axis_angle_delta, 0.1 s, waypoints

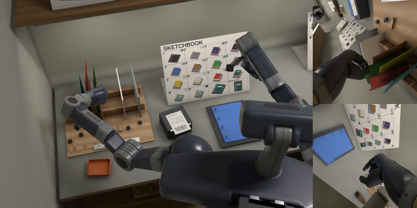R 622 19 289, -10 -65 -75, 73 47 -50, 9, tips 15 30 124, 15 64 126, 6 44 74, -10 40 66, -21 39 60. L 487 695 189, 78 40 -47, -36 91 19, 0, tips 17 -42 123, 22 -53 124, 5 -53 124, -10 -40 66, -22 -39 59. Base. Camera -494 141 1422, 61 18 -77, 23 -97 -4

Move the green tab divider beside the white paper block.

right position: 0.0 0.0 0.0; thumb: 0.0 0.0 0.0; index: 0.0 0.0 0.0; middle: 0.0 0.0 -0.1; ring: 0.0 0.0 -0.1; little: 0.0 0.0 0.0
left position: -0.5 0.9 4.8; rotation: -0.91 -0.42 0.00 6.0; thumb: 0.3 -2.1 -1.0; index: -0.2 1.2 -0.6; middle: 0.0 1.0 -0.6; ring: 0.0 0.0 -0.1; little: 0.1 -0.1 0.0
base: 0.0 0.0 0.0
